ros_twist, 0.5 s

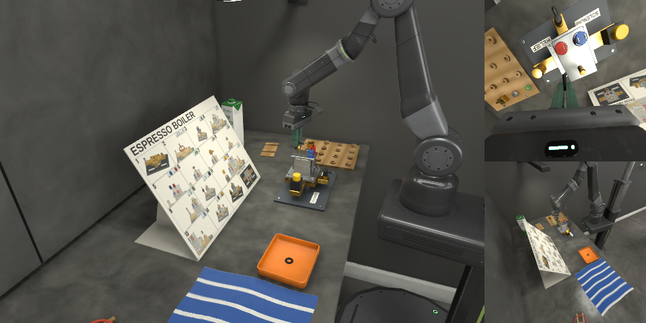R 501 -43 153, 1 0 -100, 23 97 0, 4. Base. Camera 86 998 664, 47 -75 -46, -86 -51 -4

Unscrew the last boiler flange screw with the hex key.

twist: {linear: {x: 0.001, y: 0.001, z: 0.015}, angular: {x: 0.00, y: 0.01, z: -1.21}}
gripper: {position: 0.000}
cmd_vel: {linear: {x: 0.000, y: 0.000}, angular: {z: 0.000}}
